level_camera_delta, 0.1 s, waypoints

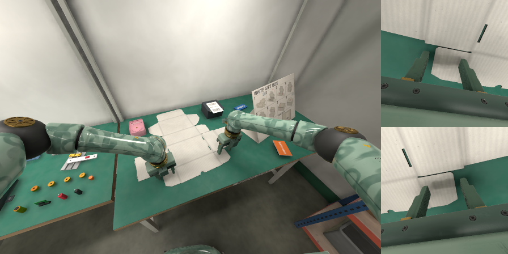R 180 561 396, -8 100 -4, 90 9 42, 56. L -112 563 264, 7 100 3, 90 -8 42, 56. Base. Camera 586, 0 70 71, 100 0 0

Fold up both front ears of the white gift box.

R500506499501500500500 L500505499500500500500 B500501500
